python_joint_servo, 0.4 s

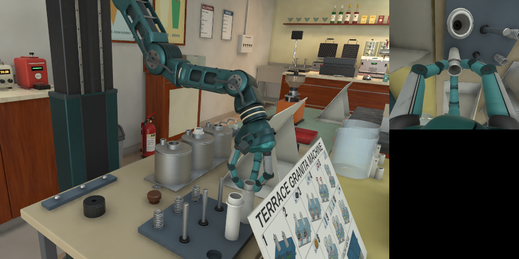R joints 3 31 57 -17 -51 -154, 611 -53 925, 0 0 -100, -92 39 0, 29, tips 0 -22 153, 20 12 154, -20 12 153. Torso joints 839. Base. Camera 834 -655 1246, -53 80 -29, 82 56 5
arm.servo_j([0.052, 0.545, 0.991, -0.291, -0.891, -2.682])
arm.gripper.move(0.029)
arm.move_thumb(0.000, -0.022, 0.153)
arm.move_index(0.020, 0.012, 0.154)
arm.move_middle(-0.020, 0.012, 0.153)
torso.move(0.839)
base.move(0.000, 0.000, 0.000)

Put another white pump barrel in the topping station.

arm.servo_j([0.052, 0.547, 0.983, -0.292, -0.887, -2.680])
arm.gripper.move(0.012)
arm.move_thumb(0.000, -0.008, 0.147)
arm.move_index(0.002, 0.002, 0.144)
arm.move_middle(-0.003, 0.001, 0.144)
